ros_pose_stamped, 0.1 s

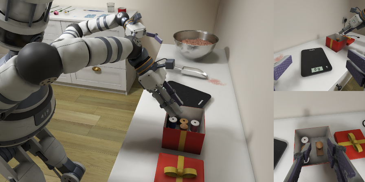R 544 79 148, 67 -4 -74, -6 -100 0, 40. L 371 414 201, 79 -54 -29, -56 -83 2, 120. Camera 595 -480 569, -26 79 -55, 95 31 0
right_pose: {position: {x: 0.5440, y: 0.0790, z: 0.1483}, orientation: {x: 0.933, y: -0.027, z: 0.358, w: 0.012}}
right_gripper: {position: 0.0399}
left_pose: {position: {x: 0.3714, y: 0.4141, z: 0.2009}, orientation: {x: 0.770, y: -0.229, z: 0.567, w: 0.182}}
left_gripper: {position: 0.1200}

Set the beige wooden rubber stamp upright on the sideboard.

right_pose: {position: {x: 0.5503, y: 0.0790, z: 0.1393}, orientation: {x: 0.933, y: -0.027, z: 0.359, w: 0.011}}
left_pose: {position: {x: 0.3715, y: 0.4140, z: 0.2008}, orientation: {x: 0.770, y: -0.229, z: 0.567, w: 0.182}}
